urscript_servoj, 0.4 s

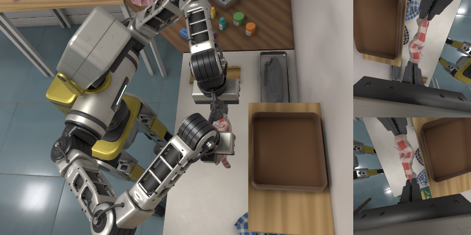R joints 109 31 -75 86 108 -102 -40, 460 -100 438, 9 22 -97, 97 18 13, 4. L joints 131 10 -101 76 122 -96 -16, 440 12 451, 13 4 -99, -98 -18 -13, 2. Torso joints 445. Base. Camera 592 -376 1222, -30 38 -88, 92 34 -17
servoj([1.9089, 0.5434, -1.3061, 1.4940, 1.8840, -1.7826, -0.7045]) # right
rq_move(247) # right
servoj([2.2841, 0.1698, -1.7647, 1.3183, 2.1307, -1.6783, -0.2813]) # left
rq_move(250) # left
set_torso([0.445])
set_base([0.000, 0.000, 0.0000])

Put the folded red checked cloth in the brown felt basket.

servoj([1.9174, 0.4324, -1.3121, 1.2558, 1.8199, -1.7836, -0.9082]) # right
rq_move(248) # right
servoj([2.2692, 0.1145, -1.7951, 1.1456, 2.0759, -1.7051, -0.3364]) # left
set_base([0.000, 0.000, -0.0001])
